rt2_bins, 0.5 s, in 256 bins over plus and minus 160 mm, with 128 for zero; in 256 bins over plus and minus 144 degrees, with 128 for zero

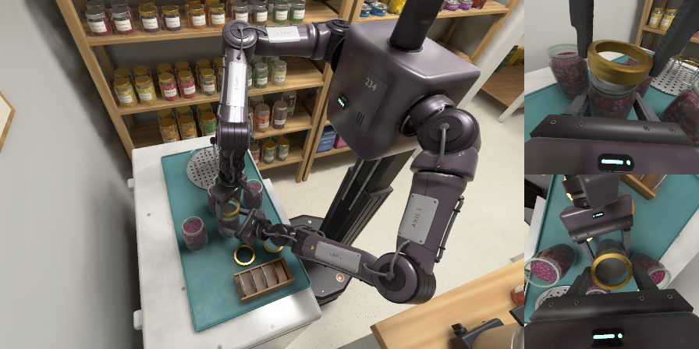R 492 3 1003, 9 5 -99, 83 54 10, 73. L 495 6 925, 63 -69 -34, -74 -68 0, 75. Base. Camera 599 457 1729, -27 -58 -77, -93 35 7

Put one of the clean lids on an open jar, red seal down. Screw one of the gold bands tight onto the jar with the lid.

0 130 128 116 127 128 128 106 128 128 128 128 128 128 103 128 128 128
